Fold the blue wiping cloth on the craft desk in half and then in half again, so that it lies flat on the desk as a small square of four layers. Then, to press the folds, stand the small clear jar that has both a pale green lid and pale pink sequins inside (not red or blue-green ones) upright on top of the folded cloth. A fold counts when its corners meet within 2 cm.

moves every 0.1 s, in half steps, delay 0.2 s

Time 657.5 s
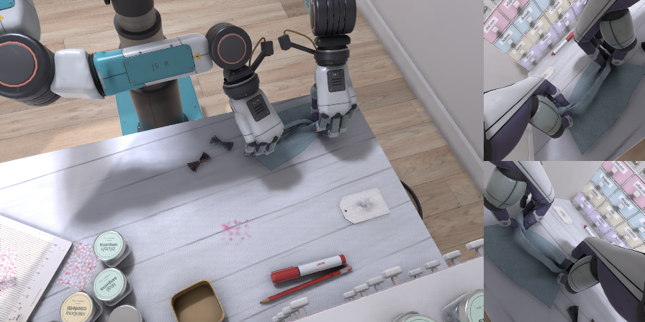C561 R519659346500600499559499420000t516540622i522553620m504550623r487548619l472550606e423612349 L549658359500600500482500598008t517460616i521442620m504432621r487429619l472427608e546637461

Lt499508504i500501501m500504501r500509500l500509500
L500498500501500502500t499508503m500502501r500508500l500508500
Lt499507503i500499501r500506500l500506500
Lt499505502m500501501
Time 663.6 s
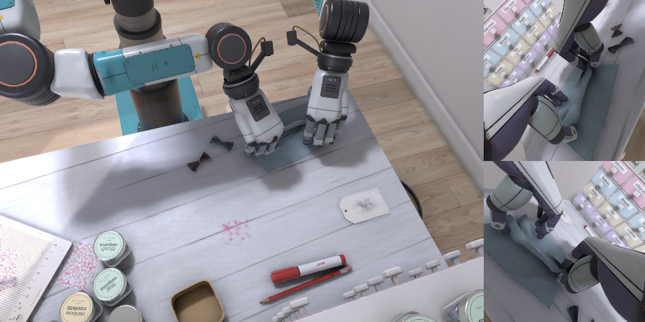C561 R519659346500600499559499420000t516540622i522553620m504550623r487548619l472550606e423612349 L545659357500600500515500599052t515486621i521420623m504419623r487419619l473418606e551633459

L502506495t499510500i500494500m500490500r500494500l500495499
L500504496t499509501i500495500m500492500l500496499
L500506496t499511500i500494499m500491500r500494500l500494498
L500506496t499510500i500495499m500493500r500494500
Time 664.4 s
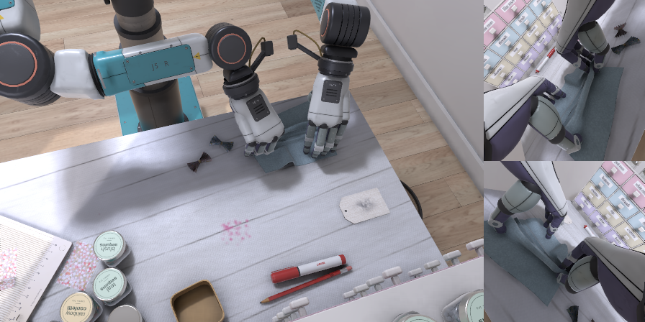C561 R519659346500600499559499420000t516540622i522553620m504550623r487548619l472550606e423612349 L545659354500600500515500599084t515504621i521408622m504402622r487406620l472407603e551633456

L502506493t500498501i500496499m499497501r501495500l500497498
L500506494t500496501m499496501r500497500l500498499
L499504496t500498501i500496499m499493501r500496500l500497498
L500506496t501498501m500495500r500498500l500498499
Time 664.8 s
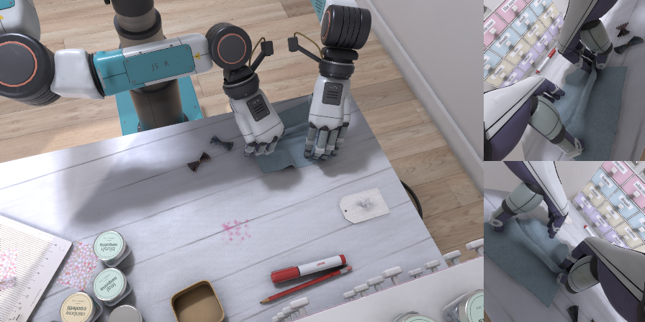C561 R519659346500600499559499420000t516540622i522553620m504550623r487548619l472550606e423612349 L546660353500600499515501599091t515509621i521403621m504402623r488401620l472403601e551633455

L500506494t501502501i500495499m500492500r500495500l500497498
L500506494t500502501r500497500l500499499
Lt500502500m500494499r500497500l500499500
L500504500
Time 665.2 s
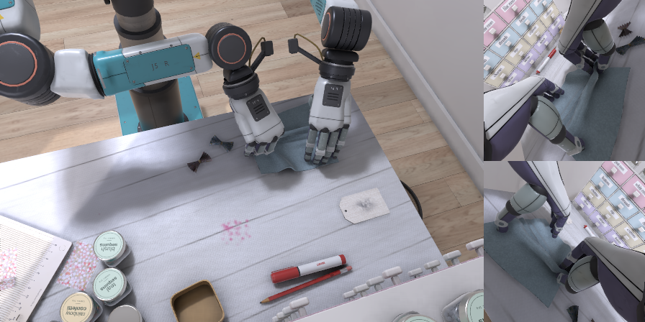C561 R519659346500600499559499420000t516540622i522553620m504550623r487548619l472550606e423612349 L546659352500600500515500599093t515509622i521399620m504396623r488397620l472401599e551634454

Lm500499499
Lm500501500l500499499
L500506500t500499500m501502500
Lm501503501
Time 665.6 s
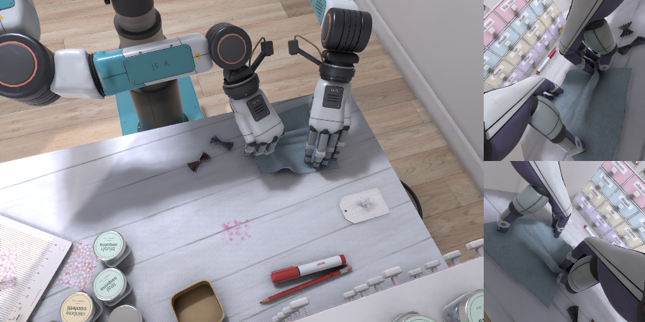C561 R519659346500600499559499420000t516540622i522553620m504550623r487548619l472550606e423612349 L546660351500600500515500599093t515511622i521397619m504391622r488394620l472399599e551634453

hold
Lm500503501
Lt499498501m500504501
hold
L500498500m500505500
L501492502
L499488503
L498482501m500499500
L500480500t500499499i500501500m500502500r500502500l500501501
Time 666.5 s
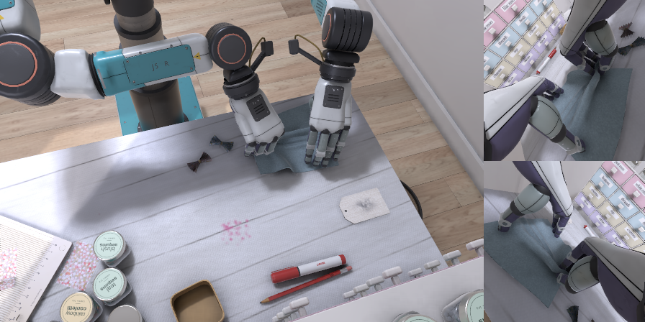C561 R519659346500600499559499420000t516540622i522553620m504550623r487548619l472550606e423612349 L546659351500600500515500599093t515510622i521397619m504397623r488394620l472398598e551633453

L503486503500496500500t500495499i500505501m500506500r500505500l500503502
L507494506500492500500t500492499i500508502m500510500r500508500l500506503
L507498506500490500500t500490500i500509503m500511500r500510500l500508504
L505498507500488500500t500489500i500508502m500511500r500511500l501508504
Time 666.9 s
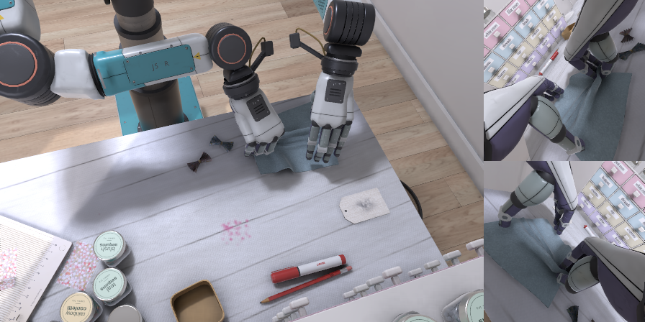C561 R519659346500600499559499420000t516540622i522553620m504550623r487548619l472550606e423612349 L546655352500600500513500599091t515506622i521400620m504400623r488398620l472400599e552633453

L505498507500490500500t500489500i500508502m500511500r500510500l501507503
L505498507500490500500t500489500i500509501m500511500r500510499l501507503
L505498509500490500500t500491500i500510501m500505500r500510500l500508503
L505498509500490500500t500493500i500506500m500504500r500504500l500504501
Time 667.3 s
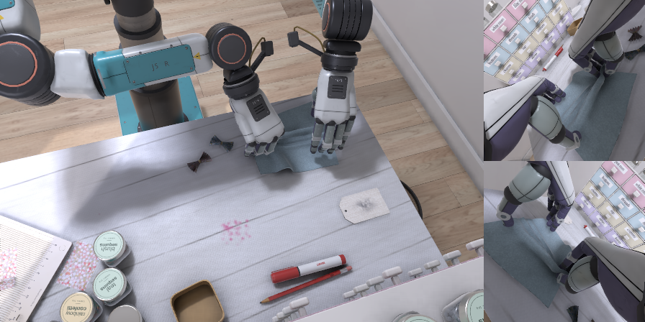C561 R519659346500600499559499420000t516540622i522553620m504550623r487548619l472550606e423612349 L547655353500600500505500600067t515494622i521410622m504414623r488410620l472410604e551633455

L505498507500490500500i500505500r500504500l500504501
L505498507500490500500t500503500i500501500r500502500l500503501
L505498507501490502500t501492499i500507500m500505499
L507500506501490502500t500502500i500501500m500501500l500501500
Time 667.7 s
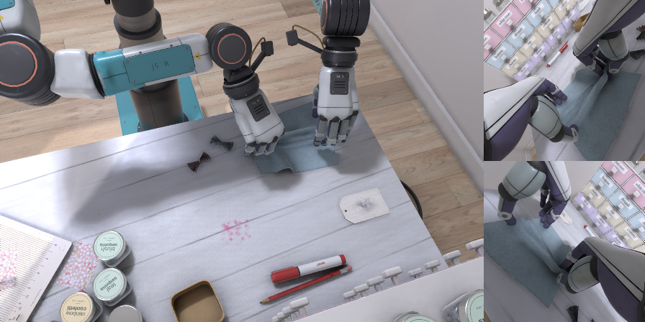C561 R519659346500600499559499420000t516540622i522553620m504550623r487548619l472550606e423612349 L548655355500600500497500600052t515485622i521418623m504419623r488417620l472416606e550634456

L507500506500490500500t500498500
L505498507500490500500i500498500
hold
hold
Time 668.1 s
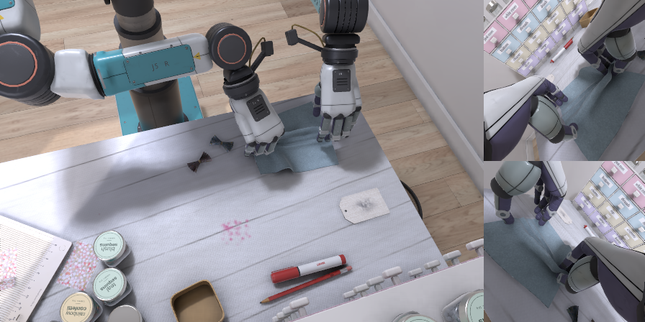C561 R519659346500600499559499420000t516540622i522553620m504550623r487548619l472550606e423612349 L550655356499600500490500600049t515485622i521421623m505421623r488419620l472418606e549634457

L500500500
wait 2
L500508500
L500516500501498497500
L497518499
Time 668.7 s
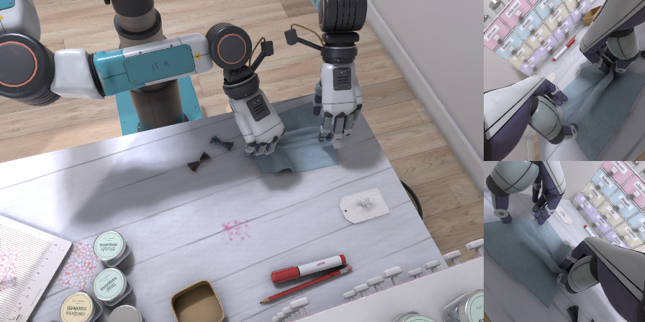C561 R519659346500600499559499420000t516540622i522553620m504550623r487548619l472550606e423612349 L550655357499600500488500599049t515485622i521420623m504420623r488419620l472418606e549635458

L497516499
hold
hold
L500500500
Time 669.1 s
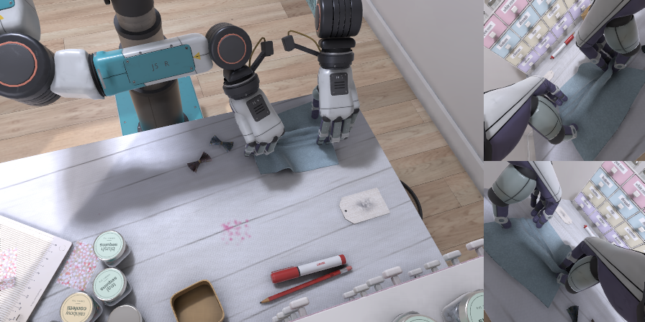C561 R519659346500600499559499420000t516540622i522553620m504550623r487548619l472550606e423612349 L550658356500600500487500599049t515485622i521420623m504420623r488419620l472418606e548635458

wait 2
L500502500
L500504500
L500506500
L500506500
L500506500
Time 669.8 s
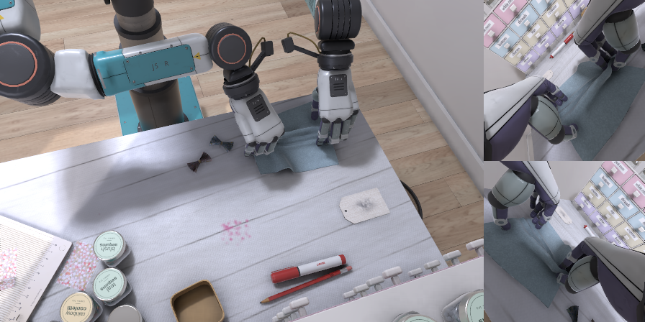C561 R519659346500600499559499420000t516540622i522553620m504550623r487548619l472550606e423612349 L550659356500600500487500599049t515485622i521420623m504420623r488419620l472418606e547636458

L500508500m499499500
hold
Lt500498500i500501500m499501500r500502500l500502500
Lt500496500i500502500m500501500r500505500l500504501
L501506502t501485498i500508500m500504500r500506500l500505501
Lt502475494i500513499m500507499l500504501
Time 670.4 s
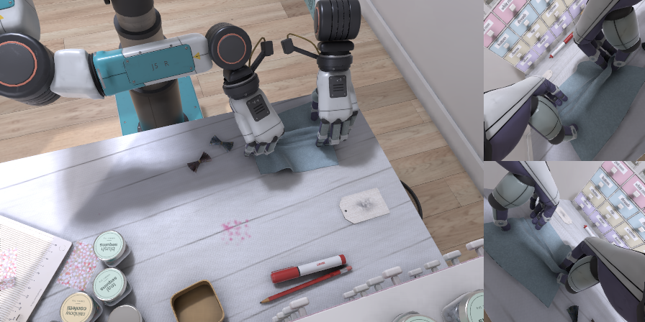C561 R519659346500600499559499420000t516540622i522553620m504550623r487548619l472550606e423612349 L550659356500600500487500599049t515485622i521420623m504421623r488420620l472419606e547636458

Lt503471491i499515498m500509498r500503500l500503501
L500504500t502478492i499514497m500511498r500505500l500505501
L500504500t500493499i500508499m500507500r500507500l500507500
Lt499505504i500502500r500508500l500508500
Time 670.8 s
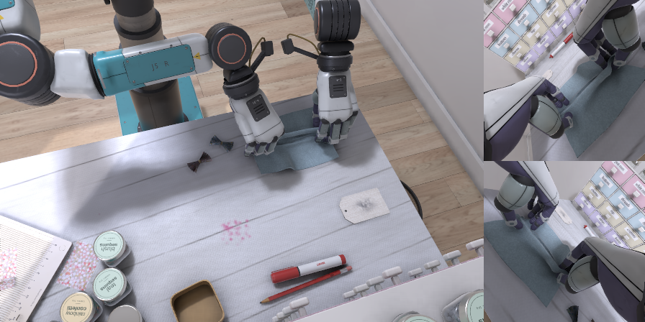C561 R519659346500600499559499420000t516540622i522553620m504550623r487548619l472550606e423612349 L550660356501600500487500599014t517460616i521433622m504428621r488425620l472424607e547636459

L501504502t498510505i501498501r500507500l500507500
Lt499509504m500501501r500506500l500505500
Lt499507503i500497501m500500501
Lt500506502i500497501
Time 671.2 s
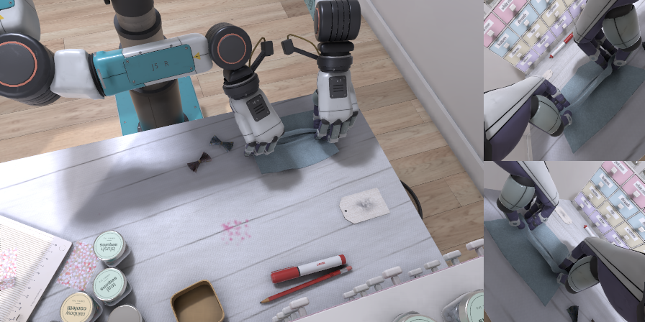C561 R519659346500600499559499420000t516540622i522553620m504550623r487548619l472550606e423612349 L550660356501600500487500599010t516461618i521438621m504434621r488434620l472433608e547636459

Lt500505502i500497501m500499501
Lt500505501i500496500m500498501r500498500l500499500
Lt499507502i500494501m500496502r500494500l500495500
Lt499509501i500493500m500495501r500492500l501494500
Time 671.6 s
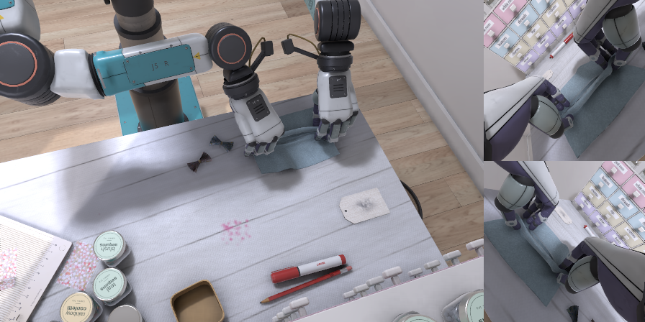C561 R519659346500600499559499420000t516540622i522553620m504550623r487548619l472550606e423612349 L550659356501600499487501599018t516467620i521435622m504434622r488437620l472435608e547636459

Lt499509502i500495501m500494502r500493500l501494500
L498504501t500509501i500496500m500494501
Lt500503501i500499500m500498501r500501500l499500500
Lt500498500i500501500r500504500l500503500
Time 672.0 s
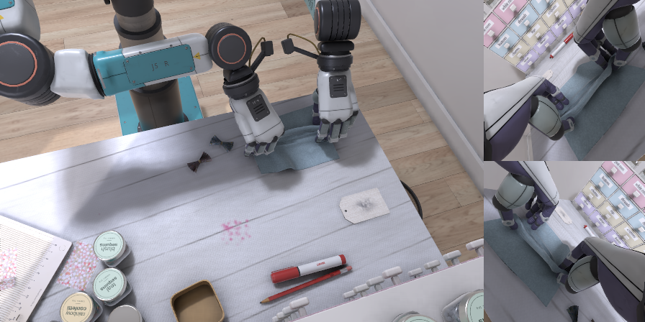C561 R519659346500600499559499420000t516540622i522553620m504550623r487548619l472550606e423612349 L550659356501600500487500599027t515473621i521429623m504432622r488429620l473428608e547636459

Lt501491499i500505500m500502500r500506500l500505500
Lt501484496i500508499m500504499
Lt502478492i500512497m500506498
Lt503477490i500514496m500508498r500502500l500502500
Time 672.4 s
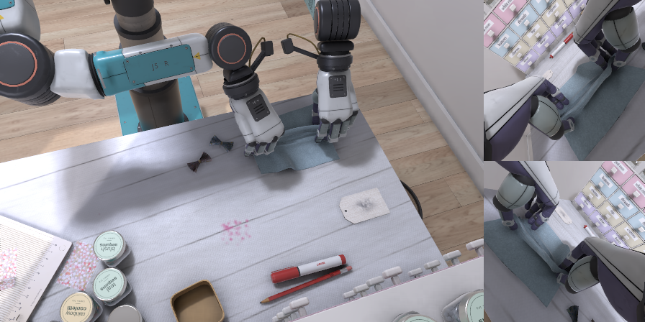C561 R519659346500600499559499420000t516540622i522553620m504550623r487548619l472550606e423612349 L550659356501600500487500599024t515470621i521431623m504431622r488433620l473431608e547636459

Lt502486494i500509498r500502500l500502500
Lt500496499i500504499m500503500r500502500l500503500
L500504500t500499501i500503500r500503500l500503500
Lt499503502i500501500m500500501r500503500l500503500
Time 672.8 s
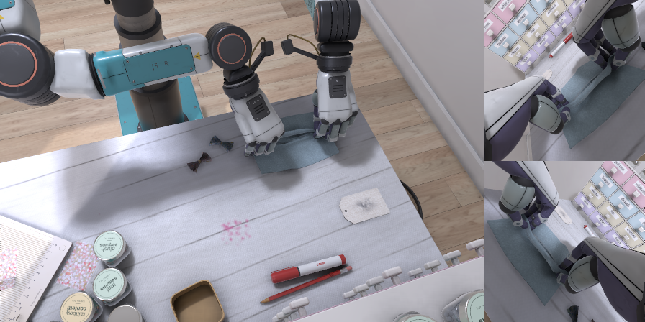C561 R519659346500600499559499420000t516540622i522553620m504550623r487548619l472550606e423612349 L550660356500600500487500599000t517453615i521440621m504439620r488436620l473435608e547636459

Lt499505504i500500501m500499502r500503500l500503500
Lt499507504i500499501r500503500
L501506502i500498501l500502500
L501506502m500499501r500503500l500502500
Lt500503501l500502500
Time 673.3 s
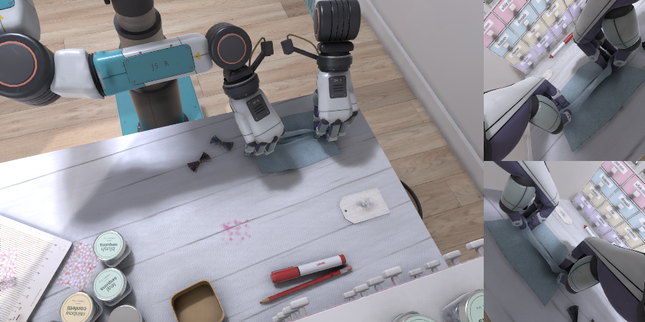C561 R519659346500600499559499420000t516540622i522553620m504550623r487548619l472550606e423612349 L550660356501600500487500599003t516459619i521441622m504440621r488440620l473438608e547636459

Lt500503501
Lt500503501i500498500
Lt500503501m500498501
Lt500504501
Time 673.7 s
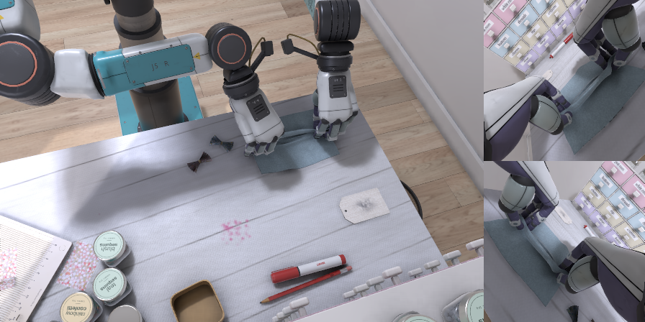C561 R519659346500600499559499420000t516540622i522553620m504550623r487548619l472550606e423612349 L550660356501600500487501599006t516461620i521440622m504440621r488443620l472440608e547636459

Li500498501
hold
L500500500500500500500
L500502500
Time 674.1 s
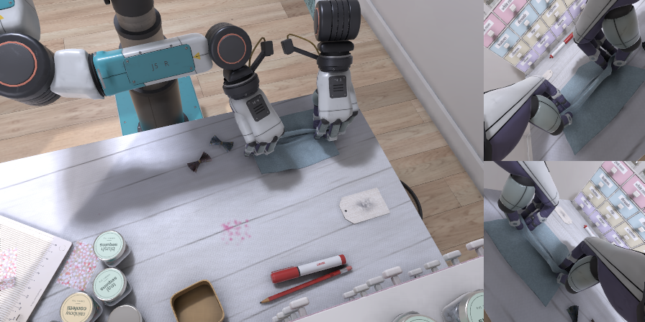C561 R519659346500600499559499420000t516540622i522553620m504550623r487548619l472550606e423612349 L550660356501600500487500599008t516462620i521439622m504440621r488443620l472440608e547636459

hold
L501504502503500501500m500499501
Lt500497500i500502500m500500501
Lt501492498i500505499m500502500
Lt501485494i500509498m500504499l500501500
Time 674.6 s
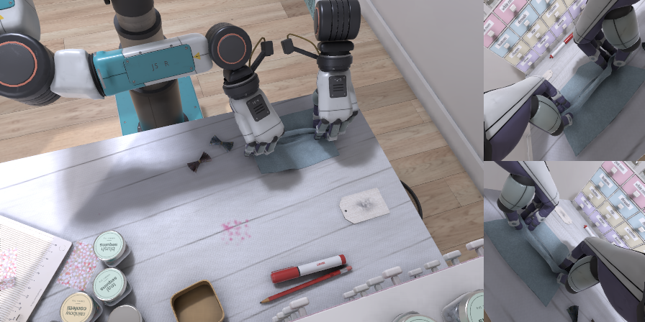C561 R519659346500600499559499420000t516540622i522553620m504550623r487548619l472550606e423612349 L550659356500600500487500599010t516463621i521438623m504439622r488443620l472440608e547636459

Lt501486494i500509498m500504499r500501500l500502500
L500504500500500500500t501489496m500504500r500502500l500503500
Li499507498m500503500
Lm500503500r500502500
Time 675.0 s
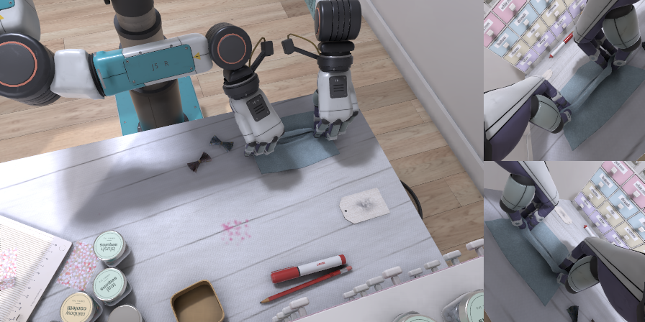C561 R519659346500600499559499420000t516540622i522553620m504550623r487548619l472550606e423612349 L550660356500600500487500599000t516456619i521442622m504443621r488444620l472443608e547636459

Lt501489495i499508497m500503499r500502500l500501500
Ll500501500
R499496498497504497500 L500492500496502500500i500509497
R498476494488508492500 L501472497487504499500
R498454490482510487500 L505452492478504498500t501490496
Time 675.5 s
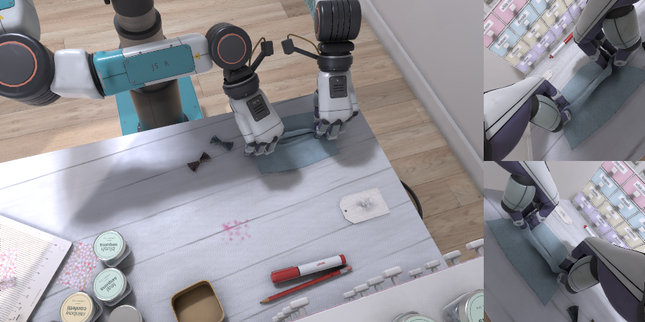C561 R519659346500600499559499419000t516540622i522553620m504550623r487548619l472550606e423612349 L550659356501600499487501599000t516455619i521441622m504444621r488446620l472444607e547636459

R501444487477512485500 L506446487473506497500
R504446481475510484500 L508446482470506499500
R505446474472504483500e493482488 L510444477465502498500
R506450470472500483500e491480486 L510450475467500498500
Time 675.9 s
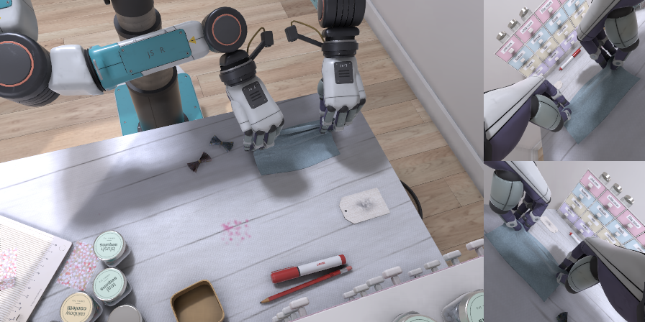C561 R520650343510598484552482416000t516540622i522553620m504550623r487548619l472550606e422611348 L551650353502598482491518598000t516454619i522440622m504443622r488446620l472444607e547635462

R506458472475500484500e492486490 L510460475471500496500
R504472481483500489500 L507474480480500497500
R502488493 L503488492
hold
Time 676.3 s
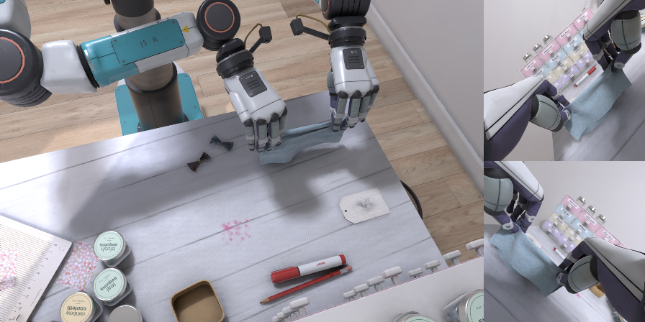C561 R522639336521592466547460422000t516540622i522553620m504551624r487548619l472550606e421607346 L553640347503592460493540591000t517454619i522440622m504443622r488446620l472444607e545637463

hold
L500500500
hold
hold
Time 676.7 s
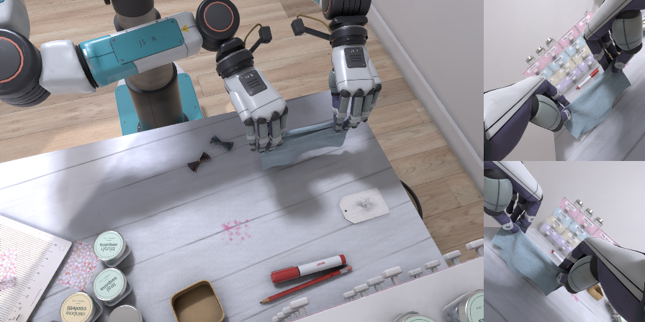C561 R522639336522591465547458422000t516540622i522553620m504551624r487548619l472550606e420607346 L553639346504591459493542591000t517454619i522440622m504443622r488446620l472444607e544637463

hold
hold
hold
hold
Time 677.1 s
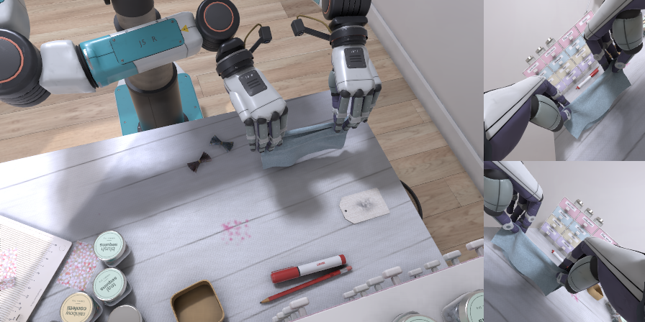C561 R522639336522591465547458422000t516540622i522553620m504551624r487548619l472550606e420607346 L553639346504591459493542591000t517454619i522440622m504443622r488446620l472444607e544637463

hold
hold
hold
hold
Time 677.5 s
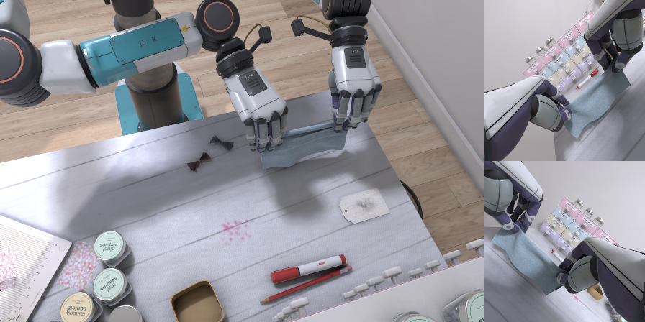C561 R522639336522591465547458422000t516540622i522553620m504551624r487548619l472550606e420607346 L553639346504591459493542591000t517454619i522440622m504443622r488446620l472444607e544637463

hold
hold
hold
hold
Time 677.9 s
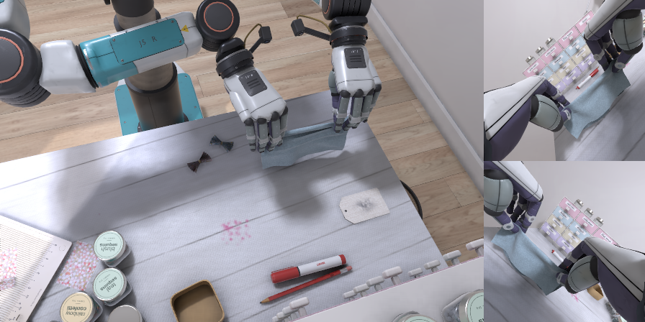C561 R522639336522591465547459422000t516540622i522553620m504551624r487548619l472550606e420607346 L553639346504591459493541591000t517454619i522440622m504443622r488446620l472444607e544637463

hold
hold
hold
hold
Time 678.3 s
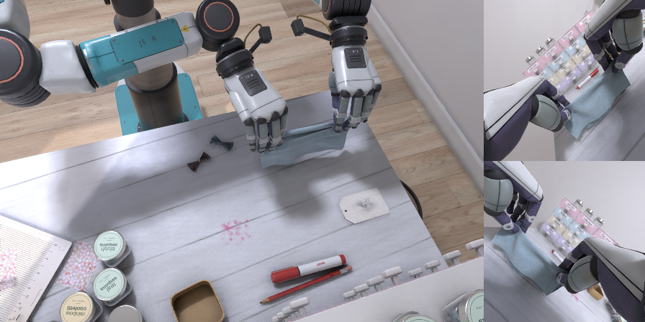C561 R522639336522591465547458422000t516540622i522553620m504551624r487548619l472550606e420607346 L553639346504591459493541591000t517454619i522440622m504443622r488446620l472444607e544637463

R497518508 L497518510498500501500
R493536520497500499500 L493536522
R489538534 L489538534498500501500
R486530542497500497500 L489530543496500500500
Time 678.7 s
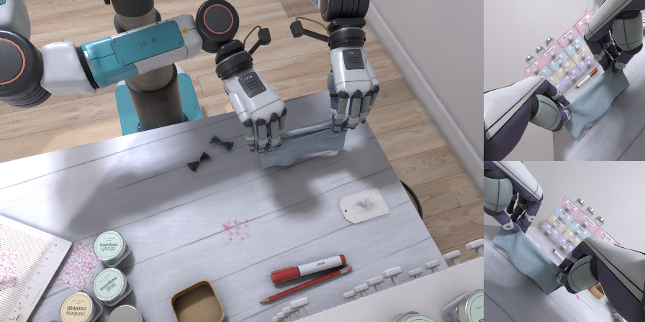C561 R521642337522591465547458422000t516540622i522553620m504551624r487548619l472550606e420608346 L553642348503591458493542590000t517454619i522440622m504443622r488446620l472444607e543638464

R484526549495500498500e499520513 L486524548496500500500
R483522551495500498500e502518512 L483522551496500500500
R485522551495500498500e501522515 L485524551494500500500
R484526549495500498500e503526518 L487528550494500500500
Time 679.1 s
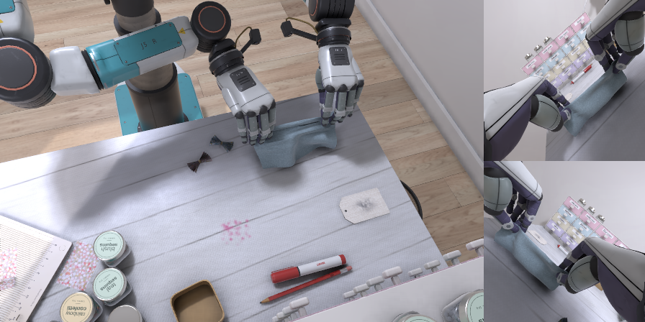C561 R519648346523589461546455424000t516540622i522553620m504551624r487548619l472550606e419614350 L550648357503589455493545589000t517454619i522440622m504443622r488446620l472444607e537638476

R487526544495500498500e503524518 L487526544496500500500
R488526537e502522516 L488524537496500500500
R490522530497500499500e501518515 L490522530
R492520524497500499500e501514513 L492520524497500499500
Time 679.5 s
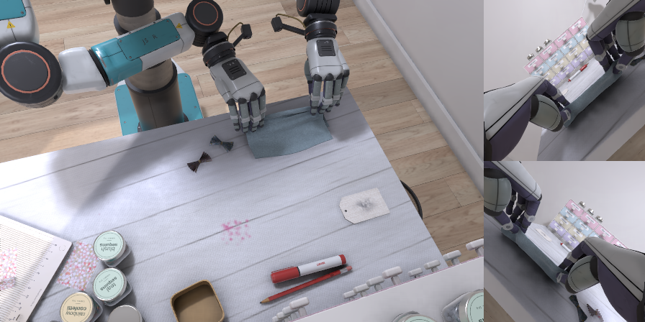C561 R516654356525587458545451425000t516540622i522553620m504551624r487548619l472550606e420619353 L547654367504587452493549587000t517454619i522440622m504443622r488446620l472444607e530636489

R495510515 L497512514
hold
R500500500 L500500500
hold
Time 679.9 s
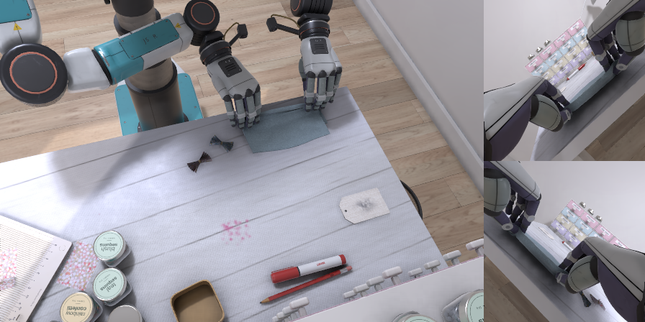C561 R514657361526587457545450426000t516540622i522553620m504551624r487548619l472550606e420622356 L546657371504586450493550586000t517454619i522440622m504443622r488446620l472444607e527633495

R499496498499500498500 L500496500
R502482493494500496500 L502482493494500500500
R504466483489500494500 L505466485487500501500
R507458478488500492500 L507458478485500499500
R507458474488500490500e500478483 L509456473484498498500
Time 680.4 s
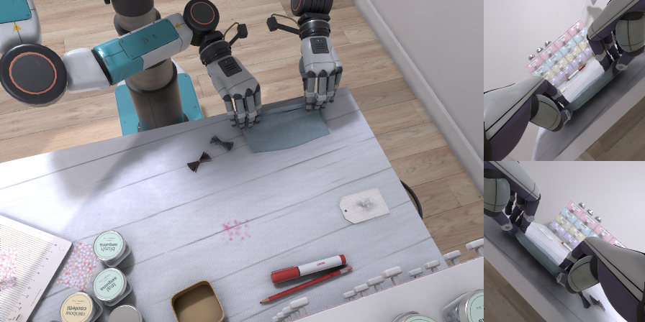C561 R514656360527586456544448427000t516540622i522553620m504551624r487548619l472550606e420622355 L546656371504586449493552585000t517454619i522440622m504443622r488446620l472444607e527633495

R509458467486500490500 L511456466482498498500
R510460460484500491500 L513460461482500498500
R513468455486500492500 L513470456487500499500
R512478453492500495500e496480484 L514478454489500500500
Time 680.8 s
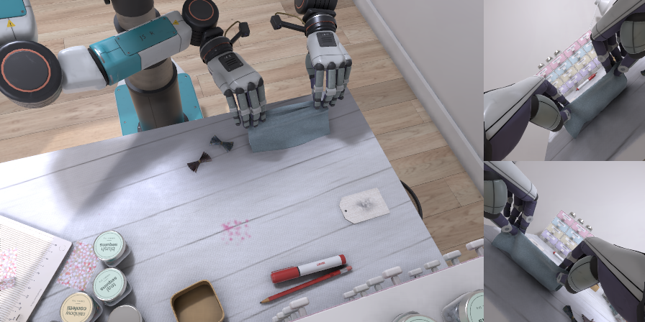C561 R517645352533578446540437433000t516540622i522553620m504551624r487548619l472550606e420616351 L548645363505578437493563577000t516454619i522440622m504443622r488446620l472444607e530636489

R513488450492500497500e497480486 L514486452491500499500
R514492452494500496500e496484491 L516494451493500498500
R511494457496500495500e497490493 L513496456494500500500
R511498466497500497500e498492494 L511496466
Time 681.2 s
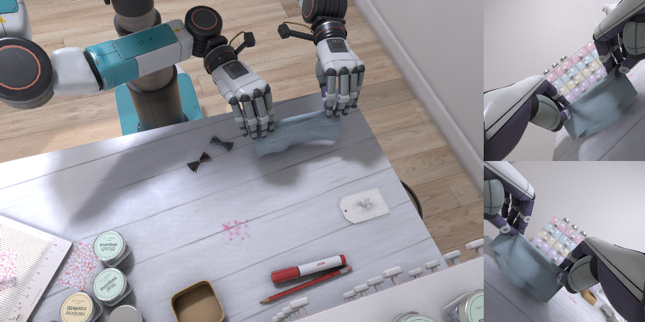C561 R520641341536572441538431438000t516540622i522553620m504551624r487548619l472550606e419612349 L552641352506573431493569572000t517454619i522440622m504443622r488446620l472444607e533639479

R505498481 L505498481
hold
hold
R500500500
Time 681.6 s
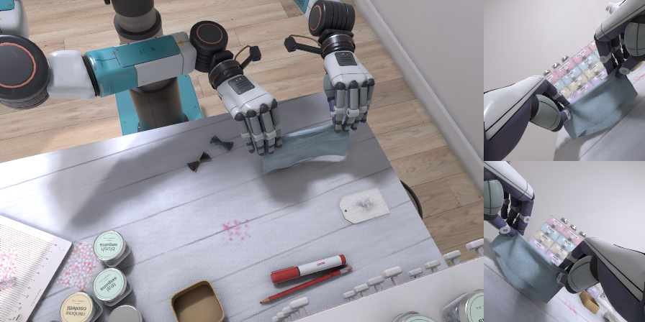C561 R522640335537571440536429439000t516540622i522553620m504551624r487548619l472550606e419611348 L554640346505571430493570571000t516454619i522440622m504443622r488446620l472444607e535640474

L501498502
hold
hold
hold
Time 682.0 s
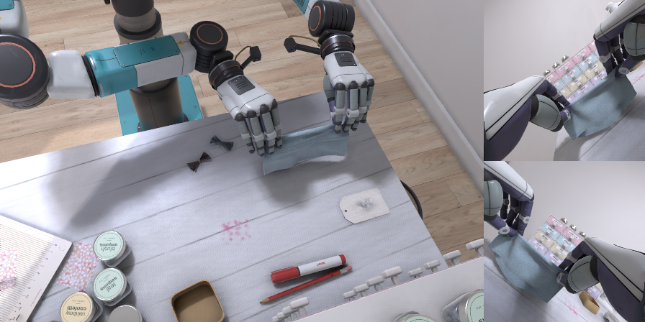C561 R522640335537571440536429439000t516540622i522553620m504551624r487548619l472550606e419611348 L554640346505571430493570571000t517454619i522440622m504443622r488446620l472444607e535640475

hold
hold
hold
hold
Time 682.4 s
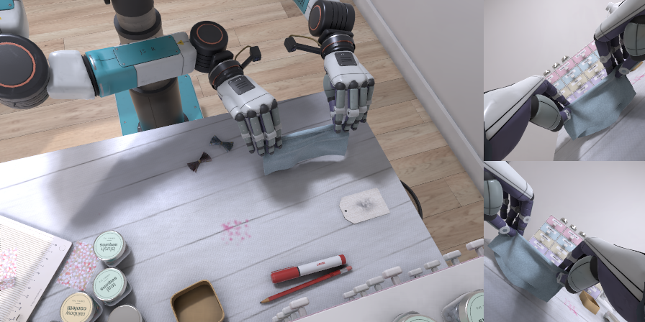C561 R522640335537571440536429439000t516540622i522553620m504551624r487548619l472550606e419611348 L554640346505571430493570571000t517454619i522440622m504443622r488446620l472444607e535640475

hold
hold
hold
hold
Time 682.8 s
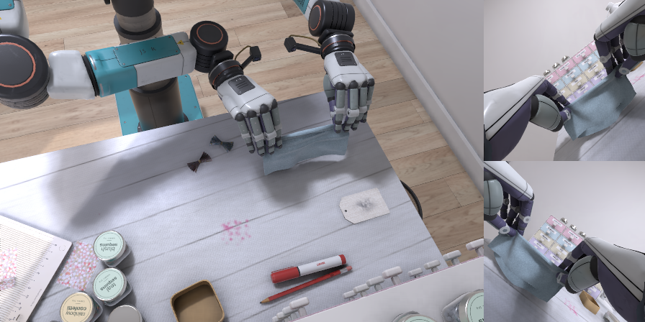C561 R522640335537571440536429439000t516540622i522553620m504551624r487548619l472550606e419611348 L554640346505571430493570571000t517454619i522440622m504443622r488446620l472444607e535640475

R498492507508502510500 L497492508511500496500
R497486514516502520500 L492484514523498493500
R495482521520502524500 L492482518529496493500e496510478
R496484523521504526500 L493484520532496494500e510502477
R498484522523504526500 L491484523533498496500e526492477
